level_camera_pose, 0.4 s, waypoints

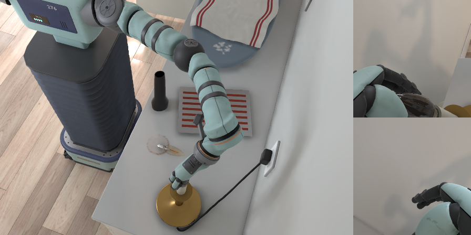R -591 684 589, 83 3 -55, -54 19 -82, 81, tips 13 -10 103, 18 89 104, 3 90 105. L 50 849 275, 0 100 1, 75 0 66, 25, tips 13 -20 104, 20 -57 105, 5 -58 105. Camera 1145, 3 88 47, 100 -4 0
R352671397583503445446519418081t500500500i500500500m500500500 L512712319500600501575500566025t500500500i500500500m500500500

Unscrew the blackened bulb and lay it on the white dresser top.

R352671397583502445445519418081 L512712319500600501509499600010t501485496i499507498m500506498
